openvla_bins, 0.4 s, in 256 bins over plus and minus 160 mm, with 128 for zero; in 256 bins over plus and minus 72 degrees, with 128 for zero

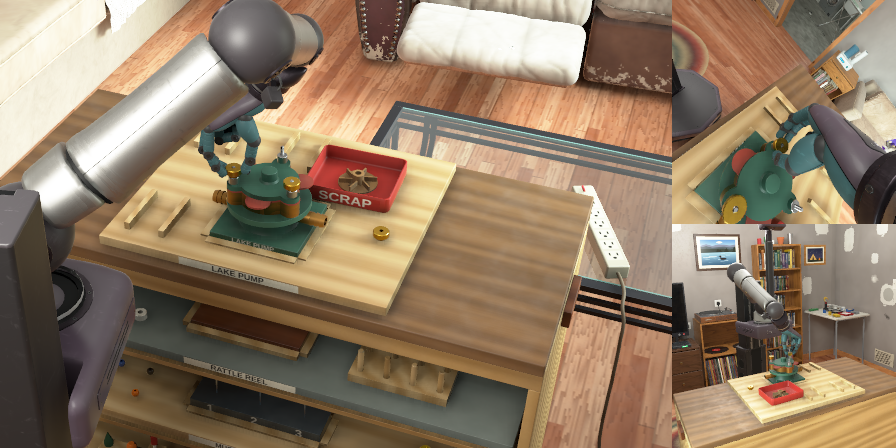R -159 -89 1741, 6 81 58, -100 0 9, 20, tips 16 30 124, 23 64 125, 6 65 125, -10 40 63, -21 39 56. Camera 1107, 3 -80 -60

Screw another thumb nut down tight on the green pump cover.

128 129 129 125 199 181 11 128 128 128 128 128 128 128 128 129 128 128 126 128 128 127
